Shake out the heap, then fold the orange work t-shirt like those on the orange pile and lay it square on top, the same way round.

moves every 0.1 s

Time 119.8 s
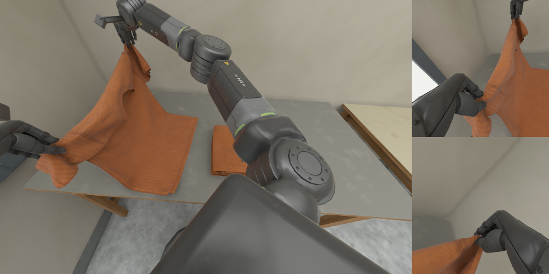C550 R414552424479590538436458565000t515540625i522552626m503547625r487546622l472549609e503537346 L406575300517593532566514426000t514462625i521449626m504449626r488453622l473451609e382572203 E450548

hold
hold
hold
hold
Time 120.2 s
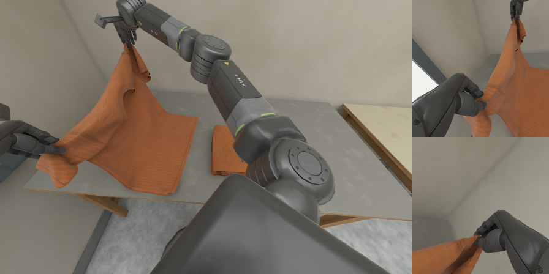C550 R414552424478590538436458565000t515540625i522552626m503547625r487546622l472549609e503537346 L406575300517593532566514426000t514462625i521449626m504449626r488453622l473451609e382572203 E450548

hold
hold
hold
hold
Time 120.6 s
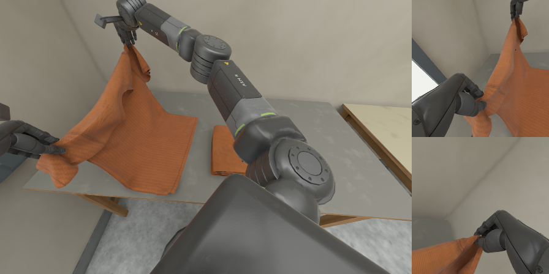C550 R414552424478590538436458565000t515540625i522552626m503547625r487546622l472549609e503537346 L406575300517593532566514426000t514462625i521449626m504449626r488453622l473451609e382572203 E450548

hold
hold
hold
hold
